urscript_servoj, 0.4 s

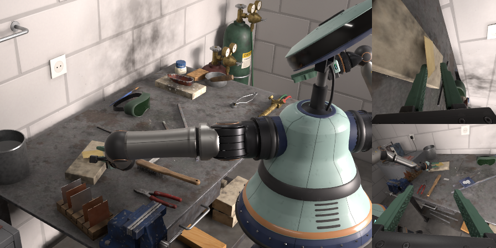R joints 48 38 -10 121 -77 83 5, 390 -91 398, 17 91 -38, 90 -30 -32, 80. L joints 65 76 -107 85 -27 -33 35, 536 566 63, 85 34 -40, 41 3 91, 24. Torso joints 423. Camera -1057 577 1107, 85 -18 -50, -18 -98 3
servoj([0.8401, 0.6646, -0.1720, 2.1036, -1.3405, 1.4438, 0.0946]) # right
rq_move(0) # right
servoj([1.1321, 1.3193, -1.8730, 1.4837, -0.4708, -0.5835, 0.6048]) # left
rq_move(178) # left
set_torso([0.423])

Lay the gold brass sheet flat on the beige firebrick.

servoj([1.1140, 1.3595, -1.8719, 1.5482, -0.4903, -0.6158, 0.6101]) # left
